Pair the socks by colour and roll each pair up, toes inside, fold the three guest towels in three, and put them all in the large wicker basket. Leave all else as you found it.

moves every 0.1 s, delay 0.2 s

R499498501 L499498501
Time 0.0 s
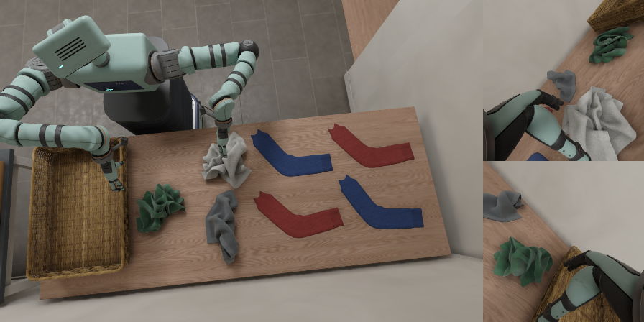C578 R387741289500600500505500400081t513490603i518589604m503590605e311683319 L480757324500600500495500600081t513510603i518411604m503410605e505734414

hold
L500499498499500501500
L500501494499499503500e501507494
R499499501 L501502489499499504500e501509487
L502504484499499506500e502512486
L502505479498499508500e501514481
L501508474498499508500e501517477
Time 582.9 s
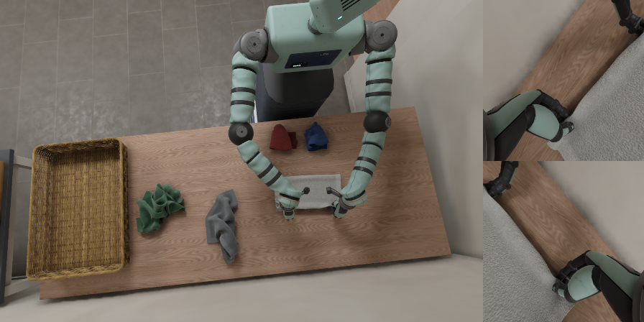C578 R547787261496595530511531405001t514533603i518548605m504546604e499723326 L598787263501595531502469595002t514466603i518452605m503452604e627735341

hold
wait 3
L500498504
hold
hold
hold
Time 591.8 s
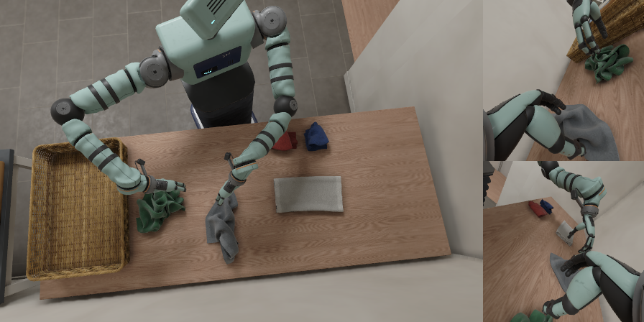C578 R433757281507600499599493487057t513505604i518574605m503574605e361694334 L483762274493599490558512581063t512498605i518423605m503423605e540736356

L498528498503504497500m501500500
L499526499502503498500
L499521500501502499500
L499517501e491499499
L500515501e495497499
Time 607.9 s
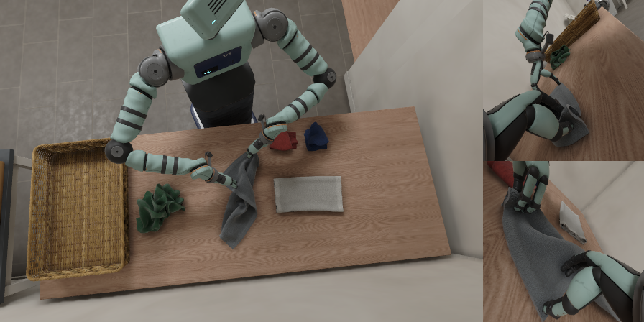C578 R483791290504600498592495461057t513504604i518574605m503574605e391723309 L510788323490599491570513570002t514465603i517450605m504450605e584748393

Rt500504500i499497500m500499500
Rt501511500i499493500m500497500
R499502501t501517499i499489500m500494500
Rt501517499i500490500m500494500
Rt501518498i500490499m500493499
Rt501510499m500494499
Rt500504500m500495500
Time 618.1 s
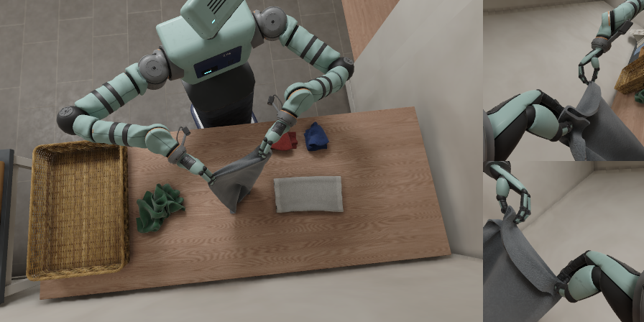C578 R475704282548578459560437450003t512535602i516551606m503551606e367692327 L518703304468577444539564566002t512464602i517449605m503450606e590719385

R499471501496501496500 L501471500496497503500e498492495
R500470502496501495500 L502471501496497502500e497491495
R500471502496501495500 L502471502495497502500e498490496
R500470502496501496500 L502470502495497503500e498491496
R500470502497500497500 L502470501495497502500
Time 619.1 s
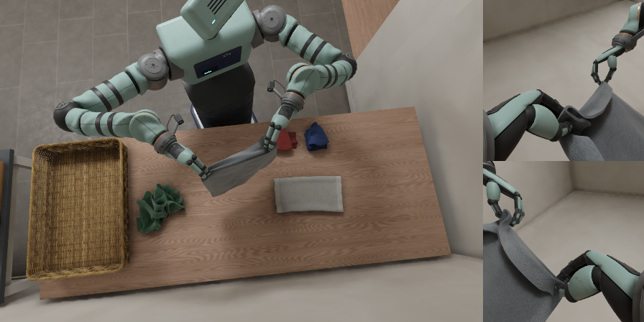C578 R475675283557565450549424457003t512536602i516551606m503551606e369687328 L519674303469564430527577559002t512464602i517449605m503450606e588708381

hold
R500499501
hold
hold
hold
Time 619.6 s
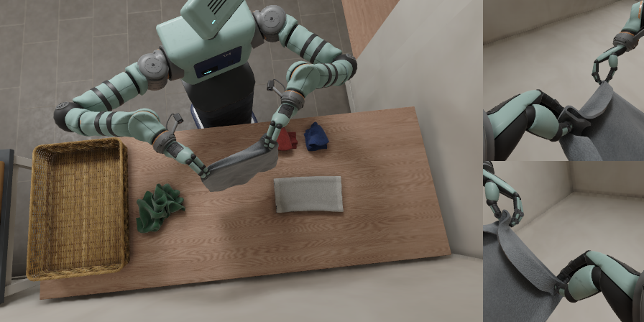C578 R475675282557565450549424457003t512536602i516551606m503551606e369687327 L519673303469564430526577558002t512464602i517449605m503450606e588708380

hold
hold
hold
hold
hold
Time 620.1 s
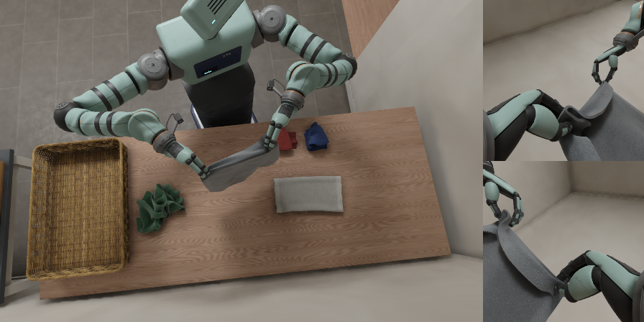C578 R475675282557565450549424457003t512536602i516551606m503551606e369687327 L519673303469564430526577558002t512464602i517449605m503450606e588708380

hold
hold
hold
hold
hold
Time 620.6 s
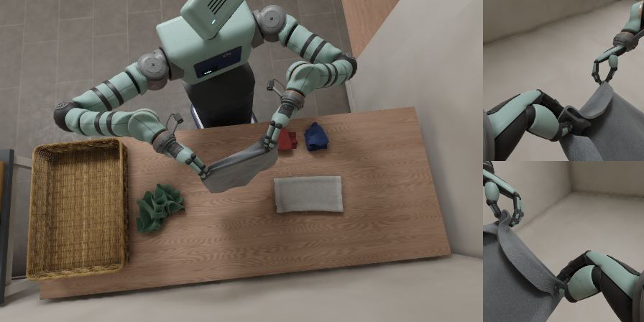C578 R475675282557565450549424457003t512536602i516551606m503551606e369687327 L519673303469564430526577558002t512464602i517449605m503450606e588708380

hold
hold
hold
hold
hold
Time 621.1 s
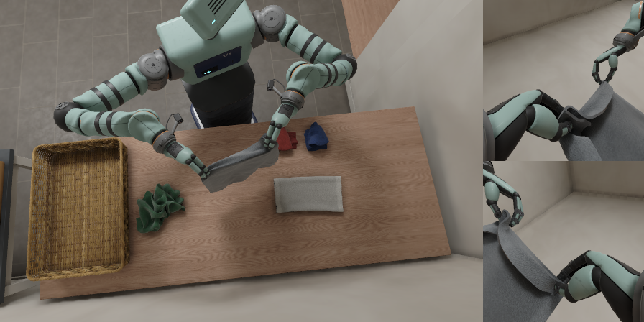C578 R475675282557565450549424457003t512536602i516551606m503551606e369687327 L519673303469564430526577558002t512464602i517449605m503450606e588708380

hold
hold
hold
hold
hold
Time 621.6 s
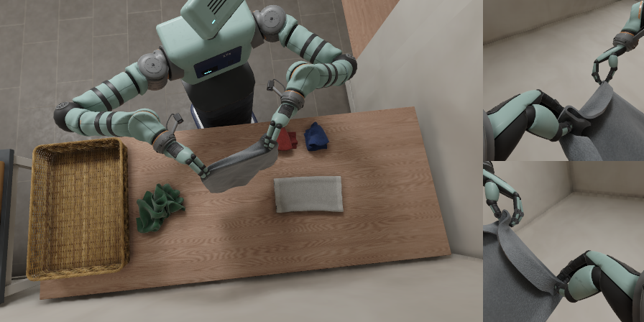C578 R475675282557565450549424457003t512536602i516551606m503551606e369687327 L519673303469564430526577558002t512464602i517449605m503450606e588708380

hold
hold
hold
hold
hold
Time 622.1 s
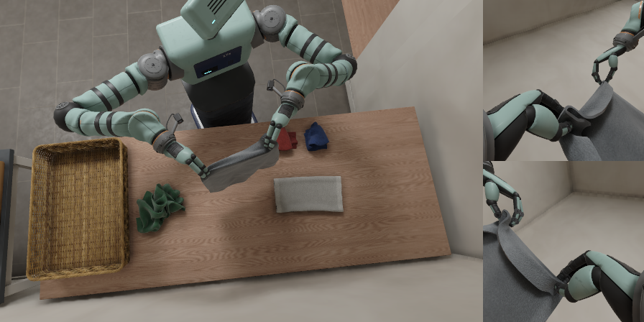C578 R475675282557565450549424457003t512536602i516551606m503551606e369687327 L519673303469564430526577558002t512464602i517449605m503450606e588708380

hold
hold
hold
hold
hold
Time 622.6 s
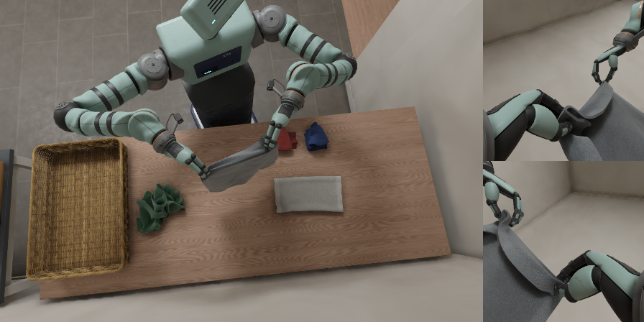C578 R475675282557565450549424457003t512536602i516551606m503551606e369687327 L519673303469564430526577558002t512464602i517449605m503450606e588708380

hold
hold
hold
hold
hold
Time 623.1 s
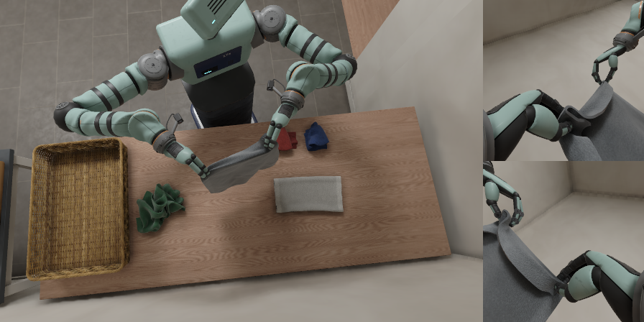C578 R475675282557565450549424457003t512536602i516551606m503551606e369687327 L519673303469564430526577558002t512464602i517449605m503450606e588708380

hold
hold
hold
hold
hold
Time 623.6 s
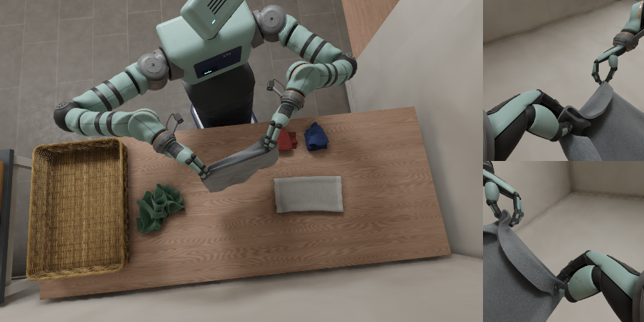C578 R475675282557565450549424457003t512536602i516551606m503551606e369687327 L519673303469564430526577558002t512464602i517449605m503450606e588708380

hold
hold
hold
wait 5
B501502495
B503508481
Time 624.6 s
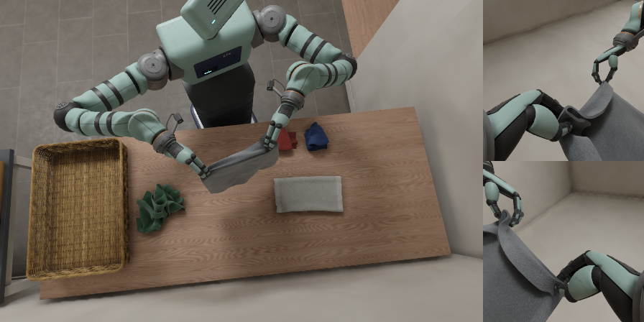C578 R475675282557565450549424457003t512536602i516551606m503551606e369687327 L519673303469564430526577558002t512464602i517449605m503450606e588708380

B506515464
R503498502499500500500 B509521450
B510525441
B511527438
B511526440
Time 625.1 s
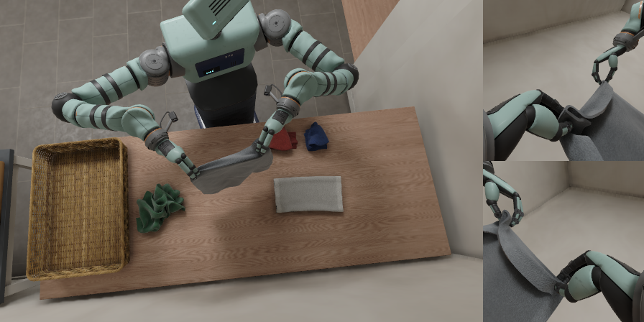C578 R465674283551565443543424452003t512536602i516551606m503551606e366687342 L512673297460564434534577555002t512464602i517449605m503450606e590708363

B509521449
B506515462
B503509479
hold
hold
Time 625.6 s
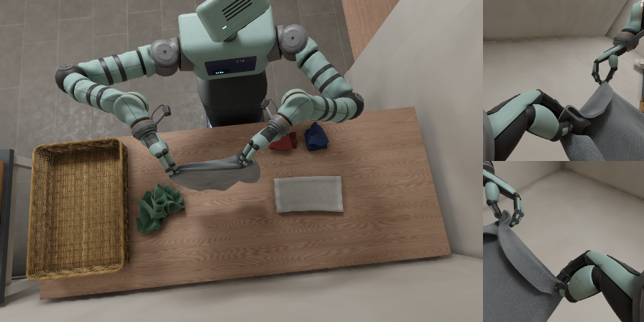C578 R453675285539565434534424445003t512536602i516551606m503552606e365687361 L501674290449564443543577547002t513464602i517449605m503450606e590708343

hold
hold
hold
hold
hold
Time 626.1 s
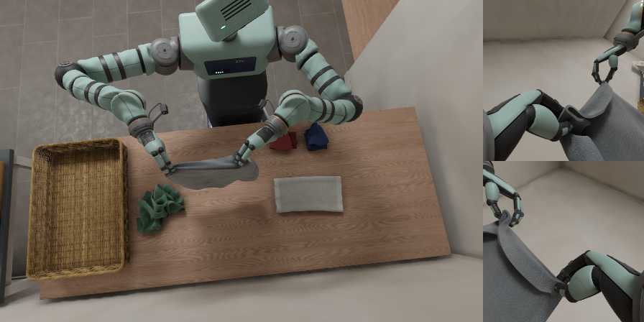C578 R452674285539565434533424445003t512536602i516551606m503552606e365687361 L500673290449564443543577547002t513464602i517449605m503450606e590708343

hold
hold
hold
hold
hold
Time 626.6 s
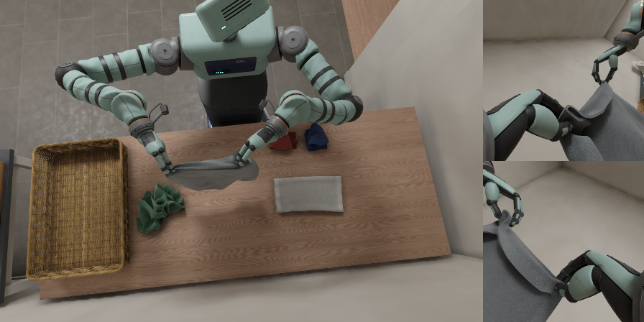C578 R452674285539565434533424445003t512536602i516551606m503552606e365687361 L500673290449564443543577547002t513464602i517449605m503450606e590708343

hold
hold
hold
hold
hold
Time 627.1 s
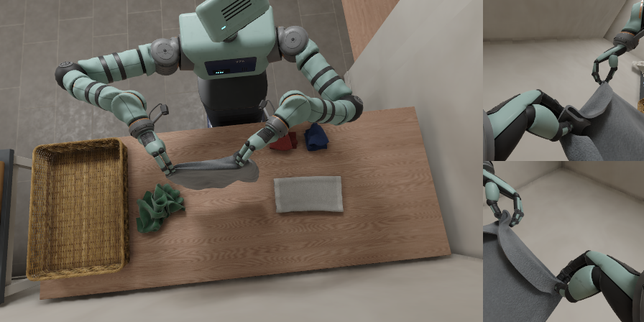C578 R452674285539565434533424445003t512536602i516551606m503552606e365687361 L500673290449564443543577547002t513464602i517449605m503450606e590708343

hold
hold
hold
hold
hold
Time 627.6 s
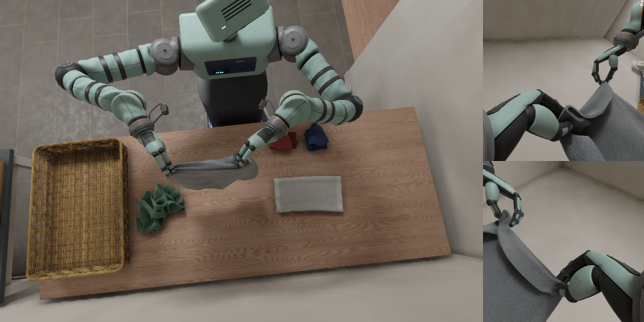C578 R452674285539565434533424445003t512536602i516551606m503552606e365687361 L500673290449564443543577547002t513464602i517449605m503450606e590708343

hold
hold
hold
hold
hold
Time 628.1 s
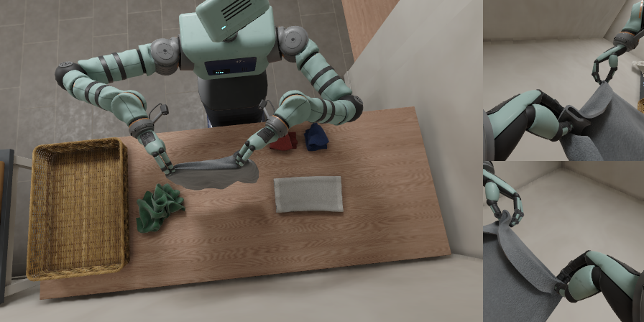C578 R452674285539565434533424445003t512536602i516551606m503552606e365687361 L500673290449564443543577547002t513464602i517449605m503450606e590708343

hold
hold
hold
hold
hold
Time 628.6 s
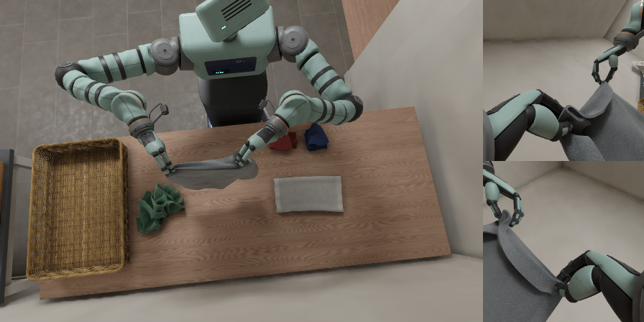C578 R452674285539565434533424445003t512536602i516551606m503552606e365687361 L500673290449564443543577547002t513464602i517449605m503450606e590708343

hold
hold
hold
hold
hold
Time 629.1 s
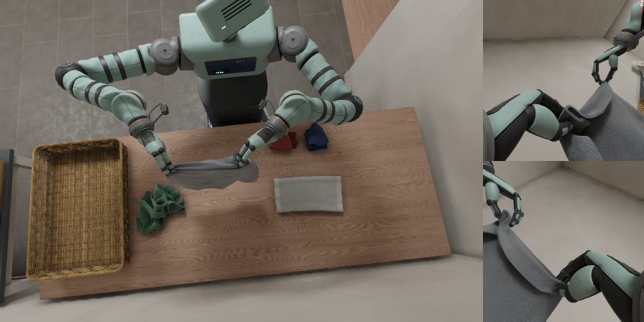C578 R452674285539565434533424445003t512536602i516551606m503552606e365687361 L500673290449564443543577547002t513464602i517449605m503450606e590708343

R502499495 L502499496
R504499488499500499500 L504499489499500501500
R507499481498500499500 L507499482498500502500
R508498476498500499500 L509499477
R508498475498501499500 L509499476498500501500
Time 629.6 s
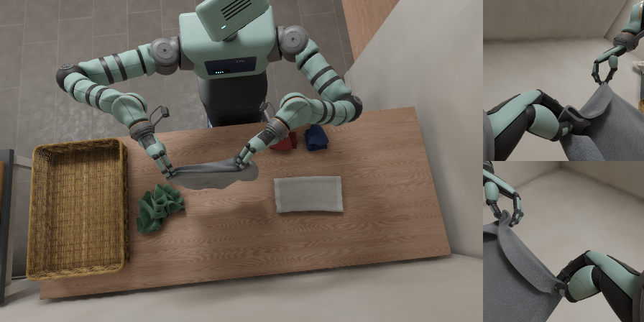C578 R453675281539564434533423445003t512536602i516551606m503552606e368689356 L501673287448563443543578546002t513464602i517449605m503450606e589709342

R508498475497501498500 L508499477498499502500
R507498476 L508499478498499502500
R507499477497500499500 L508499478498500502500
R507499478497501499500 L507499479498500502500
R507499478498501499500 L507499479
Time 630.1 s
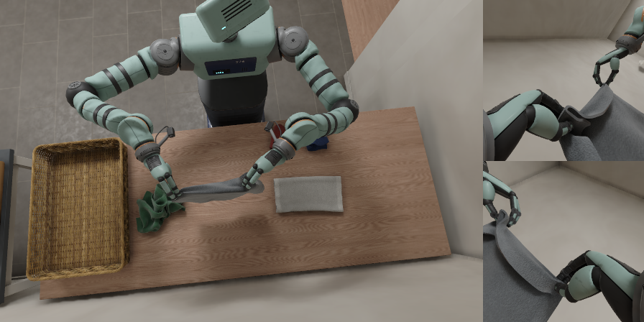C578 R457675266540561432531421448003t512536602i516551606m503552606e374693344 L505674273446560441540580544002t513464602i517449605m503450606e587711341

R506498478498500498500 L507499479498500501500t502486494
R506498479497500498500 L507499480498500502500
R506499480 L506500481498499502500
R505499481498501499500 L506500481
R505498482497501499500 L506499482498500501500
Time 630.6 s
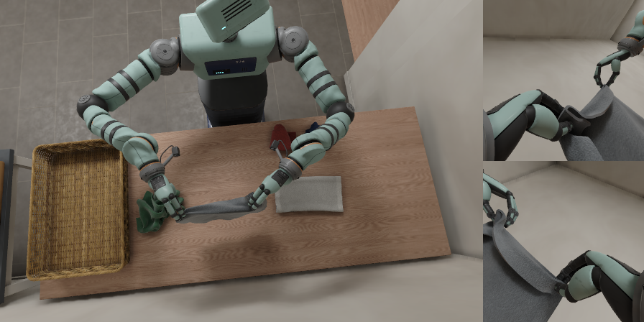C578 R461675253541557429529418451003t512536602i516551606m503552606e382697336 L509674260444557439538582542002t513464602i517449605m503450606e583712339

R505499482497500499500 L505499482498500502500
R505499482498500499500e514502489 L505500483
R505499482498500499500e514501490 L505501483498499501500
R505499483498500499500e515502490 L505501483498499501500
R504500483498500498500e515503490 L505500483498500502500
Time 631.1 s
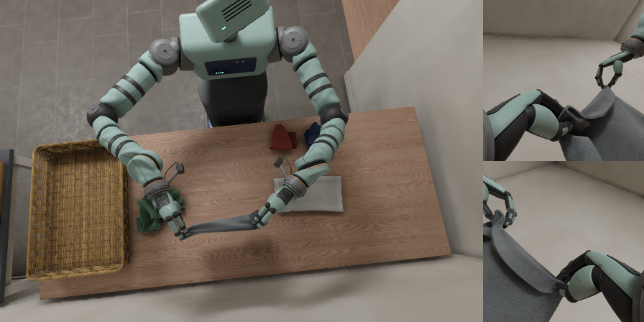C578 R464675241542554427527416453003t512536602i516551606m503552606e389698330 L512675249443554438536584540002t513464602i517449605m503450606e577712335

R503503483498501498500 L505502483
R504505482498501499500 L504505482498499501500
R504505482498500499500 L504505482498499502500
R504507483498500499500 L505507482
R504507485497500499500 L505508484498500501500
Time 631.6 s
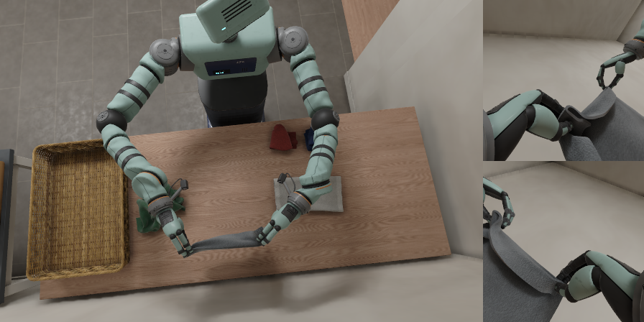C578 R466678230543551425525414456003t512536602i516551606m503552606e397700325 L514677238442550436534586537002t513464602i517449605m503450606e568713332

R503508486 L504508487498500501500
R502509489499501499500 L503509489499499501500
R502509492499501499500 L502509491499499501500
R501509495 L501508496
R501509499499500500500 L501509500
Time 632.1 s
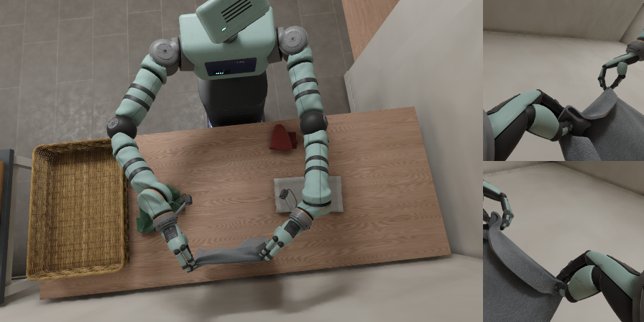C578 R468683222544548424524412458003t512536602i516551606m503552606e403704322 L516683228441548435532588535002t513464602i517449605m503450606e558711330

R501509502 L501509503
R500510505 L501509506
R500509508501500500500 L500510509500500499500
R499510509 L499510511501500499500
R498511510501500501500 L499511512502500499500
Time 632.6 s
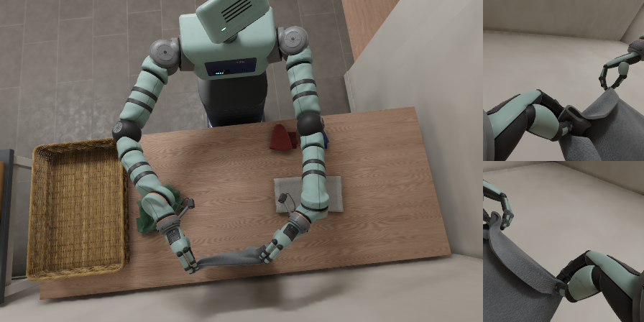C578 R468689221544548424524412459003t512536602i516551606m503552606e402710322 L516689228441547435532588535002t513464602i517449605m503450606e560716331

R498512512502500502500 L499511513502500498500
R498512512502500501500 L498511514
R498512512502500501500 L498512514501500499500
R498512512502500501500 L498512514502500498500
R499512512502500501500 L498512514502500498500
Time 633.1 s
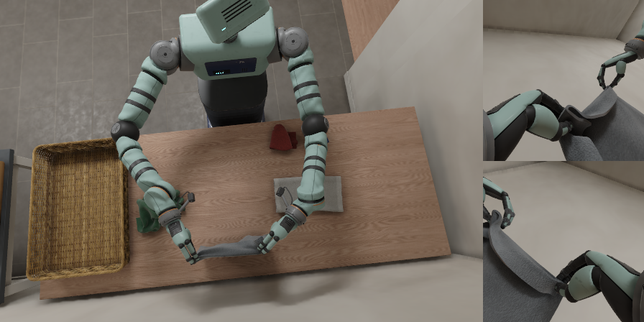C578 R467697226543551425525414456003t512536602i516551606m503552606e398716324 L515696233442551436534586538002t513464602i517449605m503450606e567725334

R498512513503500501500 L498512513502500498500
R498512513503500502500 L498512513502501498500
R498513513503500502500 L498512514503501498500e510505506
R498513513503499502500 L497512515503500498500e511504506
R497512513503499502500 L497512515502500498500e510505506
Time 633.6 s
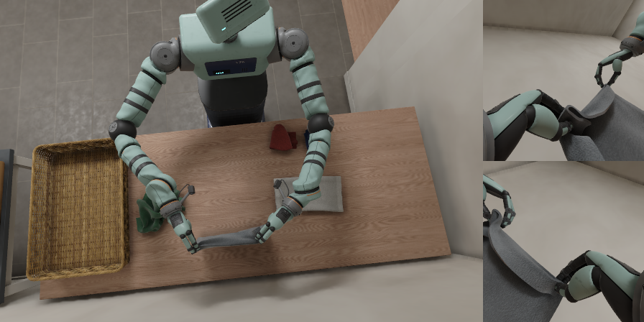C578 R466704232541556428528417451003t512536602i516551606m503552606e393721328 L514705240444556438538583541002t513464602i517449605m503450606e574730337

R497512514503500502500 L497513515503500498500e509506506
R497513514503500502500 L497513516503500497500
R497513515503500502500 L497513516503500497500
R497513516504500502500i500485494 L496512516503500497500
R497513516504500502500 L496513517503501497500
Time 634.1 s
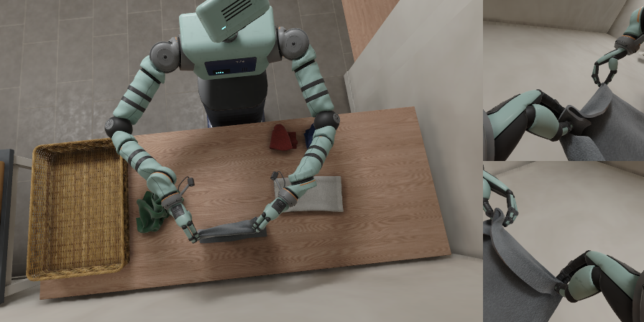C578 R464713239539561431531421447003t512536602i516551606m503552606e387723332 L512713247448561441541579546002t513464603i517449605m503450606e580733341

R497514516504500502500 L496513518504501497500
R497514516505500502500 L496513518504500497500t502485494
R496514517505500503500 L496514518504500496500i500514495
R496514517505500503500 L496514518504500496500
R496514518505500503500e490495507 L496514519504500496500
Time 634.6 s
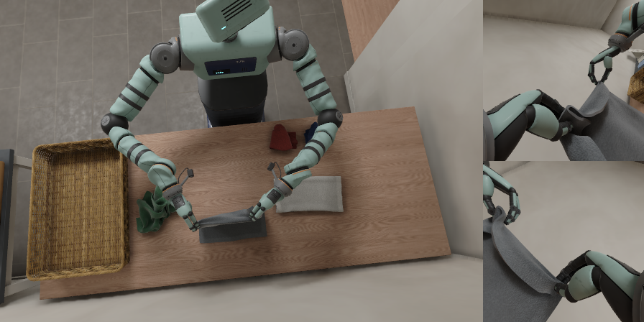C578 R462721248536568437534427441003t512535603i516550605m503552606e382725336 L510721256451568446546573551002t513465603i517449605m503451606e584737345

R496515518505500503500e490495508 L496514519504500496500
R496514518505500503500e491498508 L495514520505500496500t502484493i500514494m501507496
R496513518505500503500e492498508 L495514520505501496500
R496512516505499502500e494499506 L496512516504501497500
R497507511503499502500 L497507512502500498500m500507497
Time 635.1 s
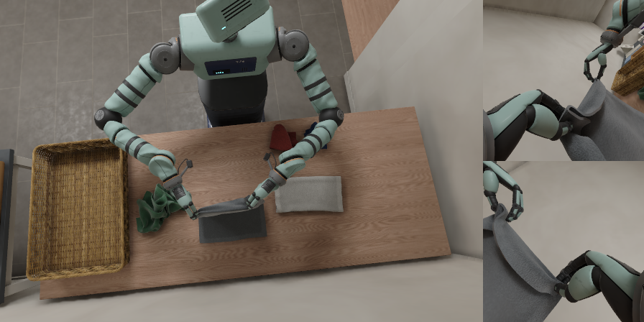C578 R459731258532576443538435434003t512535603i516550605m503552606e376724341 L507731266457576452551565557002t513465603i517450605m504451605e587741348

R499504506502500501500 L499504507
hold
hold
hold
hold
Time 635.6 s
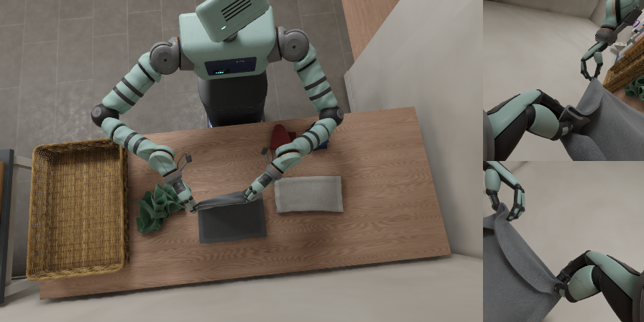C578 R458734261531579447539439432003t512535603i516550605m503551606e375723342 L506734270459578454552562558002t513465603i517450605m504451605e587742349

hold
hold
L500498502
hold
hold
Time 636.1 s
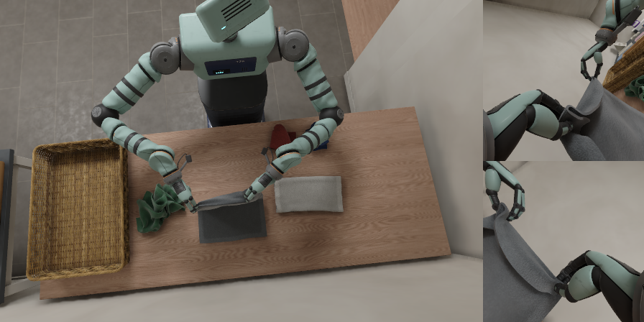C578 R458734261531579447539439432003t512535603i516550605m503551606e375723342 L506734270459578454553562558002t513465603i517450605m504451605e587742349

R500498502
hold
hold
hold
hold
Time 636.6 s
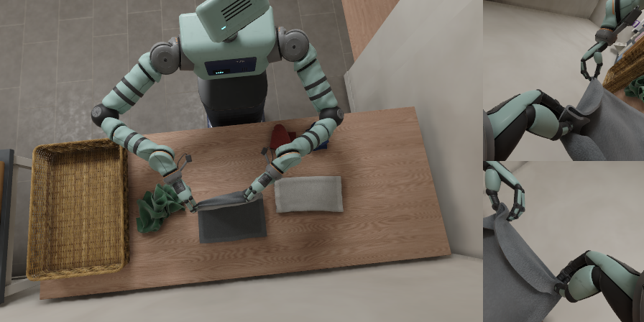C578 R458734261531579447539439432003t512535603i516550605m503551606e375723342 L506734270459578454553562558002t513465603i517450605m504451605e587742349

Le509483497
Le517466496
Le516460497
Le512459497
Le509461497
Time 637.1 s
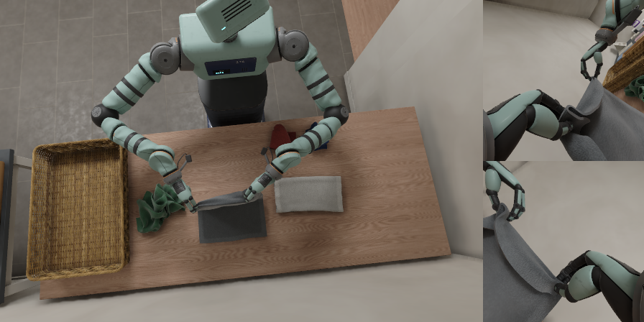C578 R458734261531579447539438432003t512535603i516550605m503551606e375723342 L506734270459578454552562558002t513465603i517450605m504451605e593731348

Le506465497
hold
hold
hold
hold
